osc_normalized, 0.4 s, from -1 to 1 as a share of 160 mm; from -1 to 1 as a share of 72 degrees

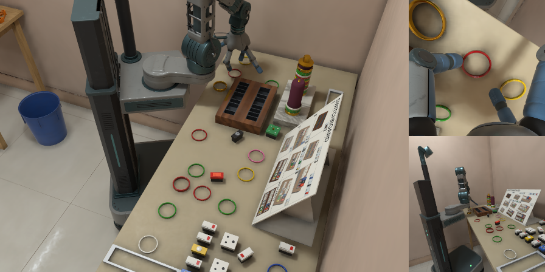R 385 101 63, 0 0 -100, 70 71 0, 65, tips 0 -42 157, 124 0 139, 0 42 158, -124 0 138. Base. Camera 82 -1279 1134, 8 67 -74, 99 -12 0

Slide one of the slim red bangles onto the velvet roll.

[0.001, -0.001, -0.212, -0.006, 0.000, -0.007, 0.28, 0.000, 0.015, -0.006, -0.007, 0.000, 0.007, 0.000, -0.024, -0.006, 0.006, 0.000, 0.003, 0.000, 0.000, 0.000]
